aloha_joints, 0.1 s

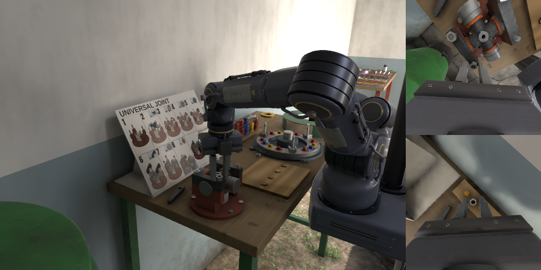R joints 12 73 35 41 -34 52 -43, 747 -125 895, 34 40 -85, 76 -65 0, 26. L joints 82 34 87 114 -56 76 -13, 361 344 984, -1 0 -100, -63 -78 0, 24. Torso joints 532. Base. Camera -43 1003 1375, 54 -77 -34, -82 -58 1
[1.433, 0.593, 1.517, 1.990, -0.979, 1.334, -0.233, 0.22, 0.215, 1.275, 0.616, 0.718, -0.592, 0.910, -0.752, 0.24, 0.532, 0.000, 0.000, 0.000]

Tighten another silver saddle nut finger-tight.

[1.418, 0.498, 1.430, 1.993, -0.903, 1.246, 0.242, 0.22, 0.216, 1.276, 0.616, 0.717, -0.592, 0.909, -0.753, 0.24, 0.533, 0.000, 0.000, 0.000]
